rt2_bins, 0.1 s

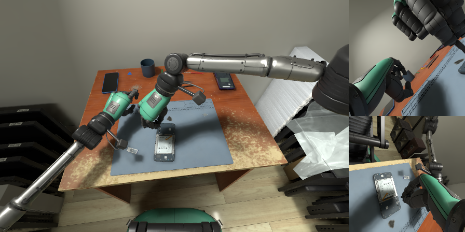R 428 60 840, 15 0 -99, -63 77 -10, 0, tips 12 38 124, 21 48 122, 4 55 123, -9 33 67, -19 34 62. L 550 158 824, 73 -26 -63, -52 38 -76, 10, tips 17 -29 107, 18 -65 108, 6 -43 74, -10 -40 66, -21 -40 60. Base. Head 0 44. Camera 148 0 1258, 60 0 -80, 0 -100 0

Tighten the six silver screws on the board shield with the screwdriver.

0 128 128 128 128 128 135 254 128 128 128 128 128 128 128 128 128 128 128 128 128 128 128 128 128 128 128 128 128 228 128 128 128 128 128 128 128 128 128 128 128 128 128 128 128 128 128 128 128 128
